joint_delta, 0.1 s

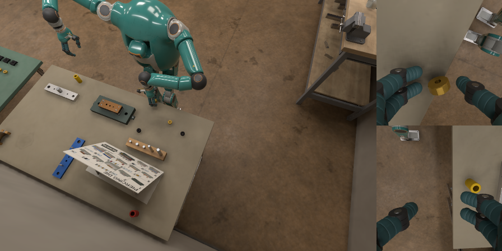R joints 69 116 -43 131 116 -87 39, 294 -372 1068, 1 0 -100, 100 0 1, 53, tips 0 -36 145, 12 34 146, -12 34 146. L joints 71 60 -65 127 -103 92 -79, 350 176 870, -1 5 -100, -94 -34 -1, 42, tips 0 30 146, 12 -29 147, -12 -29 147. Torso joints 470. Base. Camera 879 661 1983, -36 -17 -92, -38 93 -2

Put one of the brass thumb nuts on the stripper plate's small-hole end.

R500500500500500500500501t500500500i500501500m500501500 L501498499498502503500499t500498500i500503500m500502500 B500500500
